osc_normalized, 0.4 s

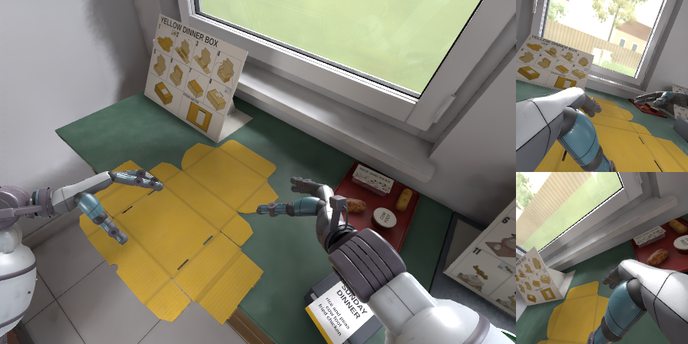R 836 -119 871, 21 87 -45, 90 -35 -26, 119, tips 22 -14 152, 30 130 154, 6 130 154. L 704 200 822, 8 -82 -57, -96 8 -25, 119, tips 21 14 152, 30 -130 154, 6 -130 154. Base. Camera 491 -147 1347, 63 17 -76, 32 -94 6

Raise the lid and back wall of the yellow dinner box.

[0.038, -0.033, 0.020, 0.242, 0.077, -0.046, -1.00, 0.000, 0.000, 0.000, 0.000, 0.000, 0.000, 0.000, 0.000, 0.000, -0.148, -0.035, -0.019, -0.131, 0.145, 0.131, -1.00, 0.000, 0.000, 0.000, 0.000, 0.000, 0.000, 0.000, 0.000, 0.000, 0.000, 0.000, 0.000]
